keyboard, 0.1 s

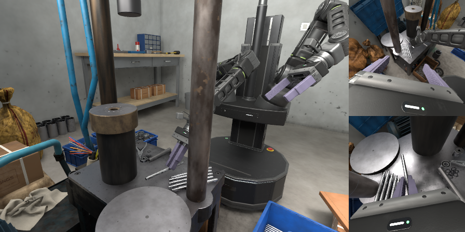R -6 395 609, -50 76 -42, -63 1 78, 11. L 357 129 626, -75 66 -12, 0 18 98, 110. Camera 432, 0 31 95, 100 -2 0

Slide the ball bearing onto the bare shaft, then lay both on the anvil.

R> d3 r13 w9 k2 e2 l2 x11 L> a20 f10 w1 x39
